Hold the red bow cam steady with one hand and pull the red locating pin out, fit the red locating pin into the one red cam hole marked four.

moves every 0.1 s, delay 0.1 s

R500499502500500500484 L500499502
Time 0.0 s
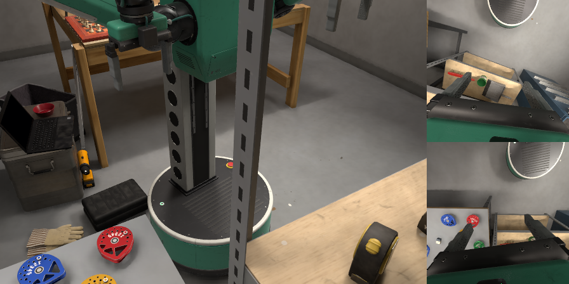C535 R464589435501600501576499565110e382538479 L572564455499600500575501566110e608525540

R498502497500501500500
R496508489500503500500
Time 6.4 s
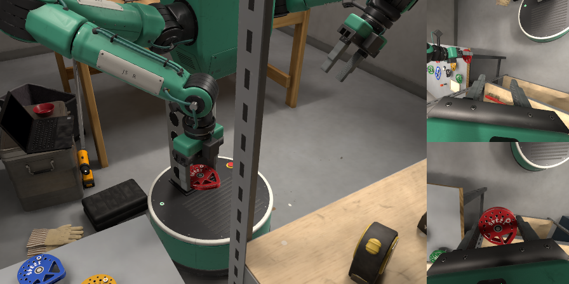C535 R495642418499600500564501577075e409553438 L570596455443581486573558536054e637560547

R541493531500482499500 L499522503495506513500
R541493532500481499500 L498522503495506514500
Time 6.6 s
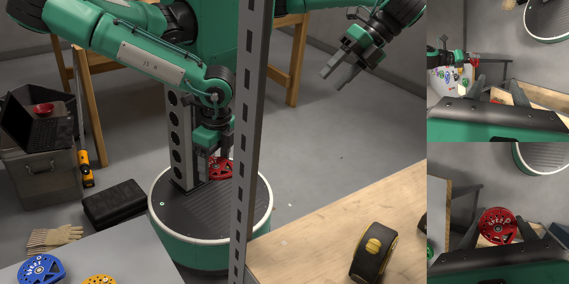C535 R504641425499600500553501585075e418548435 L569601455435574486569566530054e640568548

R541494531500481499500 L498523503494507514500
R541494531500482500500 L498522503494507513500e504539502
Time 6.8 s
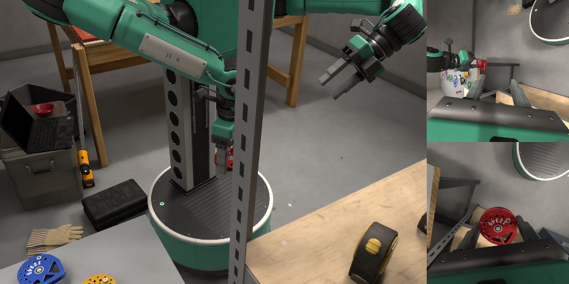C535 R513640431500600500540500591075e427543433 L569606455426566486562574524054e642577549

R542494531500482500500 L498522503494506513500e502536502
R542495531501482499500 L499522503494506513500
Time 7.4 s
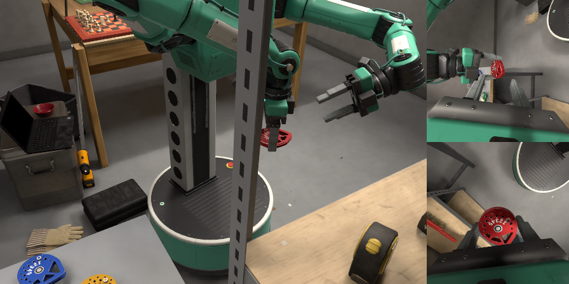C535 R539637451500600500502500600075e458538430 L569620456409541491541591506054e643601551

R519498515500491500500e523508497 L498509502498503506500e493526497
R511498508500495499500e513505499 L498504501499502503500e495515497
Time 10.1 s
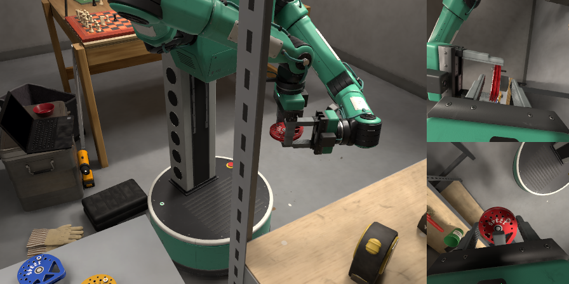C535 R546637456500600500490500600075e467541428 L547636454400500494500600500054e615652548

hold
L500499501500500500460
L500499502500500500460
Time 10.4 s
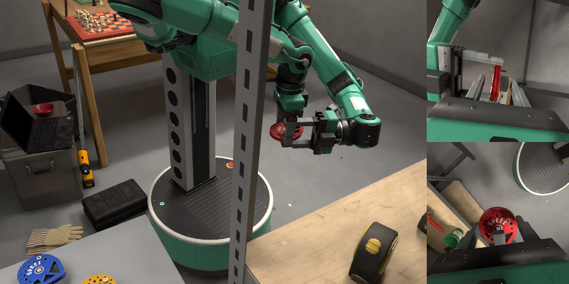C535 R546637456500600500491500600075e467541428 L547636454400500494500600500054e615652548

L500499502500500500460
L500497501499500500468
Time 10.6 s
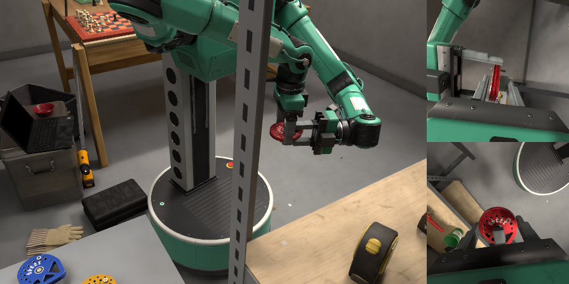C535 R546637456501600500490500600075e467541428 L547637454400500494500600501032e615652548

L500497501
hold
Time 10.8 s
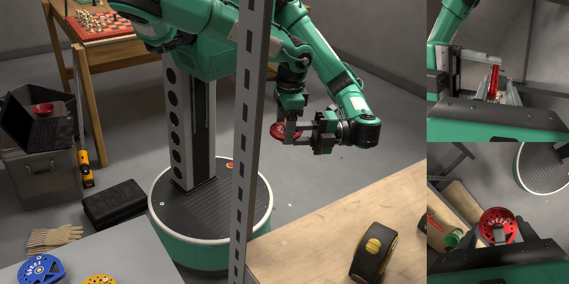C535 R547637456501600500490500600075e467541428 L547637454400500494500600500032e615652548

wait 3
L499497502
hold
hold
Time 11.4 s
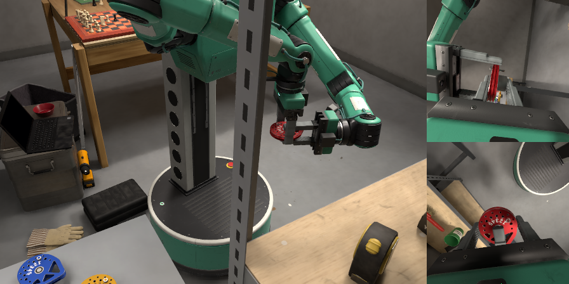C535 R546637456501600500490500600075e467541428 L547636454400500494500600500032e615652548

hold
R500499501500500500500
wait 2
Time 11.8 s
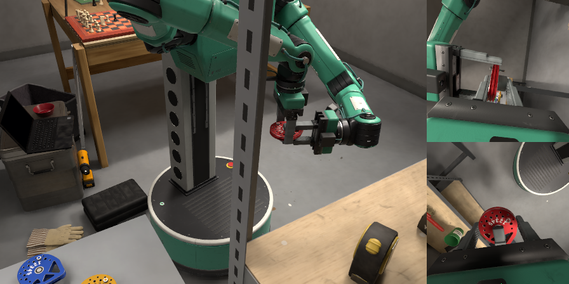C535 R546636456501600500490500600075e467540428 L547636454400500494500600500032e615652548

R500500501
R500499501
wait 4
R500498501
hold
hold
R500499501
R500499501500500500518
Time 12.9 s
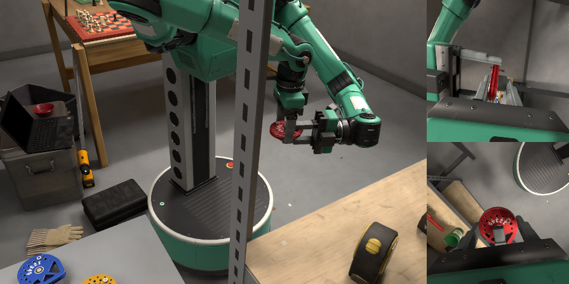C535 R546636456500600500490500600075e467540428 L547636454400500494500600500032e615652548

hold
L500498501
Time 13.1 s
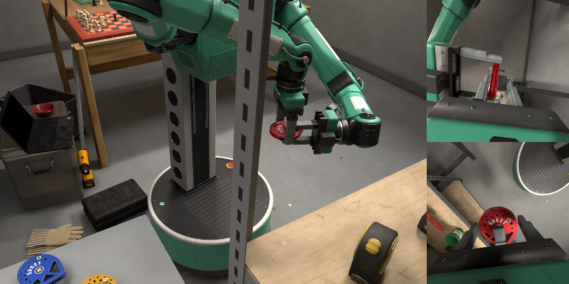C535 R546636456500600500490500600093e467540428 L547636454400500494500600500032e615652548

hold
hold
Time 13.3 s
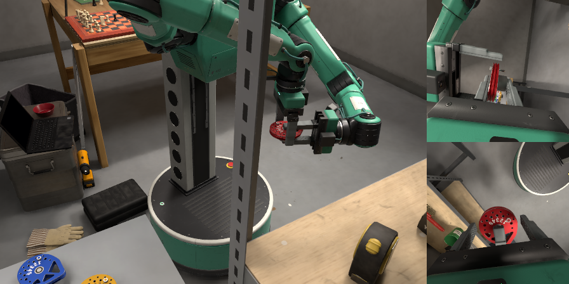C535 R546636456500600500490500600093e467540428 L547636454400500494500600500032e615652548

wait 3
R500499502
hold
hold
R499495502
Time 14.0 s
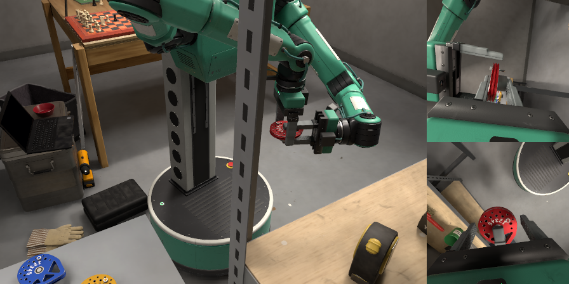C535 R546636456500600500490500600093e467540428 L547636454400500494500600500032e615652548

R498489501
R496483501
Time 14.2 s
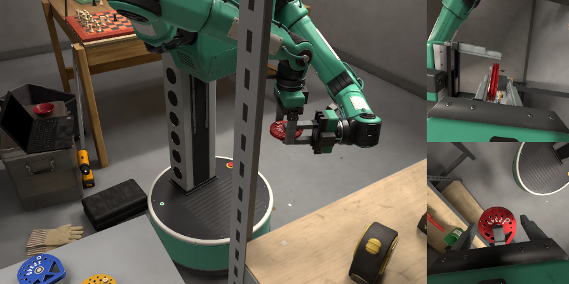C535 R546635456500600500490500600093e467540428 L547636454400500494500600500032e615652548

R493481501
R493484501
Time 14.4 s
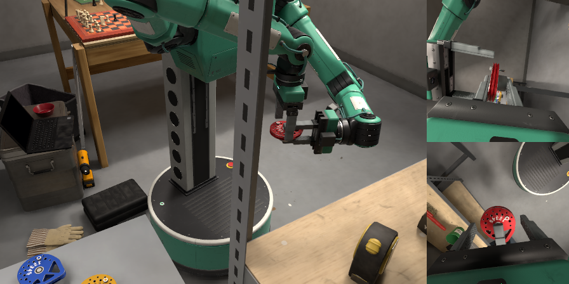C535 R545631456501600500490500600093e464539429 L547636454400500494500600500032e615652548

R494489500
hold
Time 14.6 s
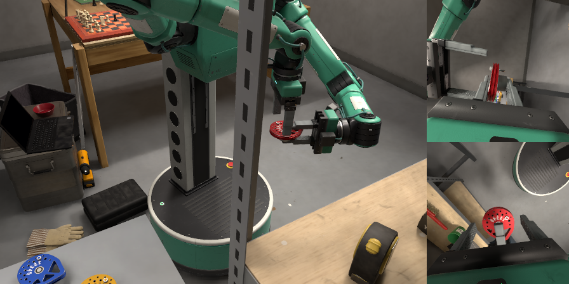C535 R544628456501600500490500600093e462537430 L547636454400500494500600500032e615652548

R499498501
hold
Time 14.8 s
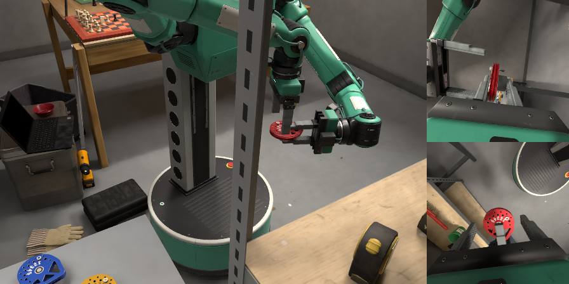C535 R543628456501600500490500600093e460537430 L547636454400500494500600500032e615652548

hold
R500499503500504500460
R499499505500508500460
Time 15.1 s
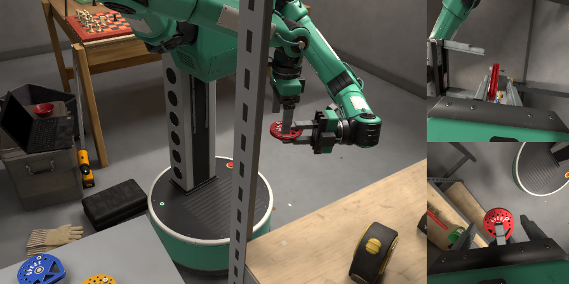C535 R543628456500600500490500600093e460537430 L547636454400500494500600500032e615652548

R499498508500512500460
R500498509500515500460e506497502
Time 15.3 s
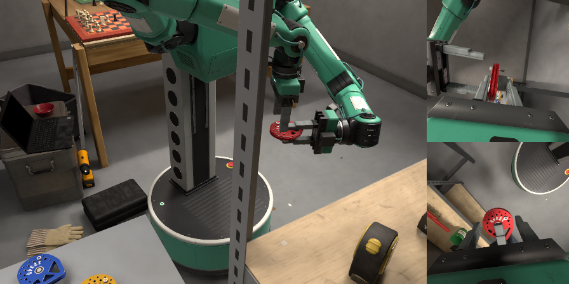C535 R543628456500600500496500600062e461536430 L547636454400500494500600500032e615652548

R500499509500515500475e505503498
R499499509500514500500e503509495
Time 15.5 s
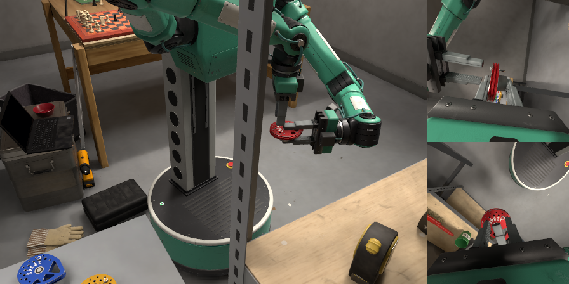C535 R543627458500600500507500600022e461535431 L547636454400500494500600500032e615652548

R499499507500511500500e503507497
R499499505500507500500e503503499
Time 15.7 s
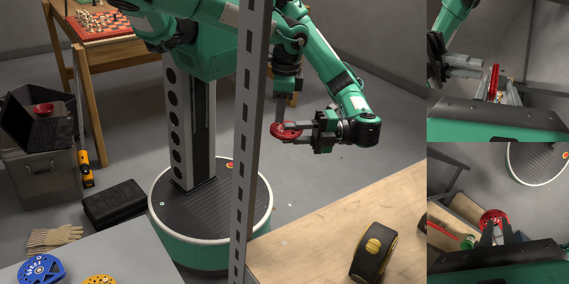C535 R543627460500600500518500598018e462536430 L547636454400500494500600500032e615652548

R500499504500504500500
hold
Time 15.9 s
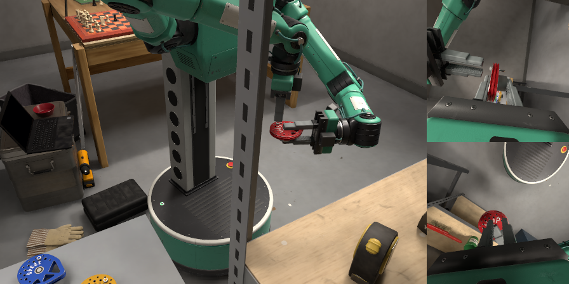C535 R543627461500600500524500597018e462537430 L547636454400500494500600500032e615652548

hold
hold
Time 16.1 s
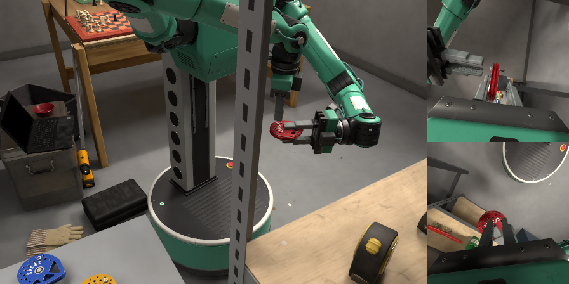C535 R543627461500600500525500597018e462537430 L547636454400500494500600500032e615652548

R499504501
R499508501
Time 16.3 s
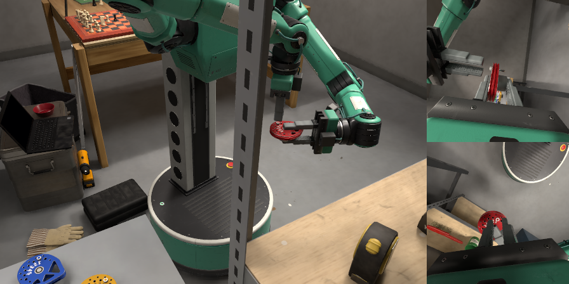C535 R543627461500600500525500597018e462537430 L547636454400500494500600500032e615652548

R499510501
R500509501
